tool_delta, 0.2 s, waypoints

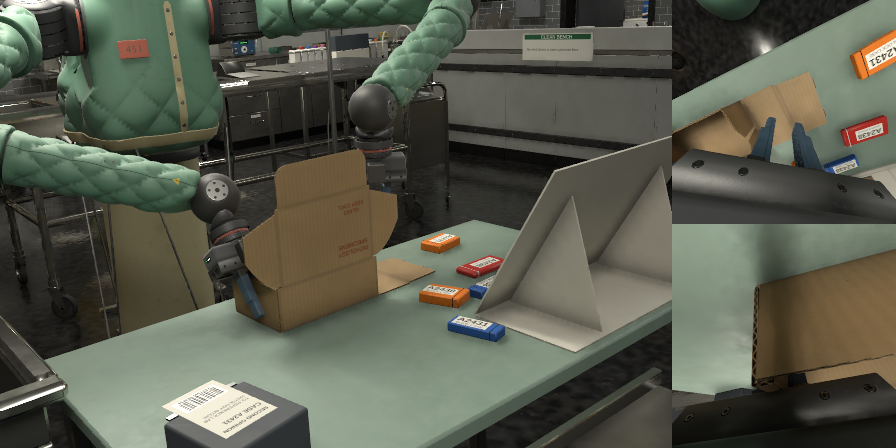R -153 476 1134, 36 82 -45, 78 0 63, 9. L 53 392 1344, -1 100 1, 100 1 2, 25. Base. Camera 504, -2 28 96, 100 6 0

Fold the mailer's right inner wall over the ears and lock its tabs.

R502499505500497500497 L509519504500499483500 B500500500
